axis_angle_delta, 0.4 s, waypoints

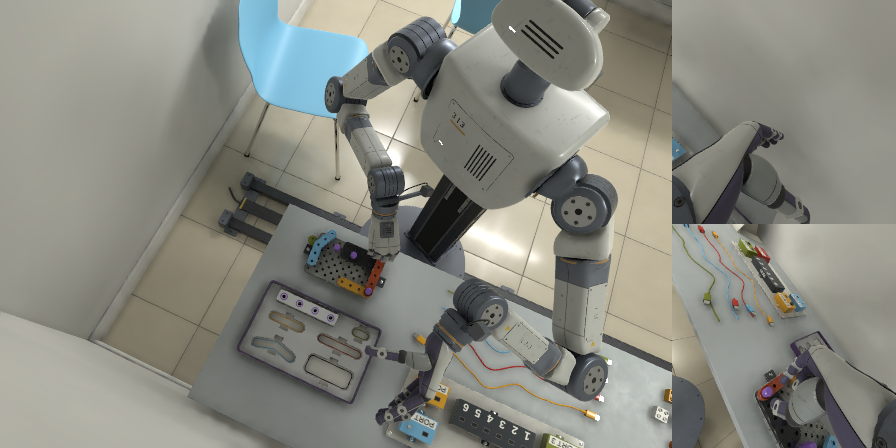R 277 -1 99, 0 0 -100, 57 82 0, 12, tips 15 27 124, 15 66 125, 6 44 75, -10 40 66, -21 39 60. L 568 214 441, 83 -53 -19, -45 -82 35, 96, tips 15 12 123, 21 -106 124, 4 -106 125, -13 -107 122, -28 -104 102. Base. Camera 695 161 1312, -28 -23 -93, -76 65 7

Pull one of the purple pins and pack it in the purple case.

right position: 0.4 0.7 -3.5; rotation: -0.10 -0.68 0.72 0.7; gripper: 1.3; thumb: -0.1 -0.1 0.0; index: 0.0 0.1 0.0; middle: 0.0 0.0 0.0; little: 0.0 0.0 0.0
left position: 0.0 0.0 0.0
base: 0.0 0.0 0.0
